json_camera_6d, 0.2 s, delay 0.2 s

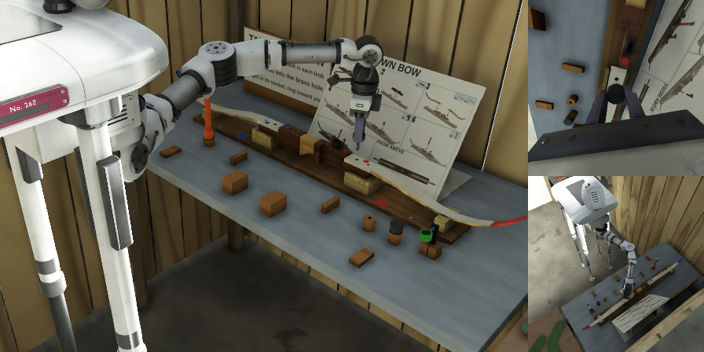R 248 -108 1550, -1 85 52, 30 -50 81, 30. Base. Camera 1682, 1 -85 -53
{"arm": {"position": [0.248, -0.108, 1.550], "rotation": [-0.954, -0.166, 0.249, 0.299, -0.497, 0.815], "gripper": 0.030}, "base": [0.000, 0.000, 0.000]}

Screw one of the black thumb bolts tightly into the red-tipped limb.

{"arm": {"position": [0.248, -0.105, 1.553], "rotation": [-0.963, -0.150, 0.222, 0.268, -0.503, 0.821], "gripper": 0.000}, "base": [0.000, 0.000, 0.000]}
